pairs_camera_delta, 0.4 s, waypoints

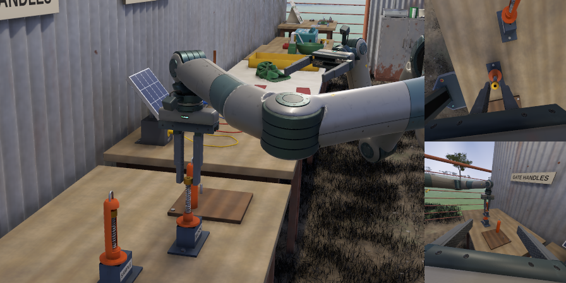R 282 -202 1677, -70 39 -60, -70 -22 68, 128. L -55 85 1292, -2 96 29, -95 -11 28, 29. Base. Camera 627, 2 -96 -29

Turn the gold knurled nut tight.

R: position x=+0 y=+0 z=+0 | L: position x=+0 y=+0 z=-1 rotation rx=+0.5 ry=-27.5 rz=-8.3 grip=-17 | base forward=+0 left=+0 turn_left=+0.0
